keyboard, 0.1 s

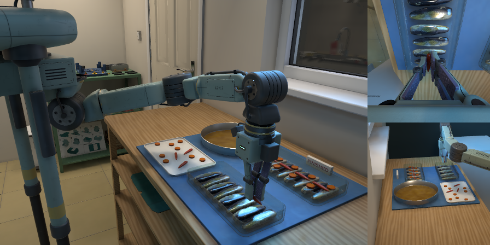R 163 369 554, -1 100 0, 89 0 46, 9. Base. Camera 451, 0 34 94, 100 0 0

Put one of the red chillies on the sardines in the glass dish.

> x1
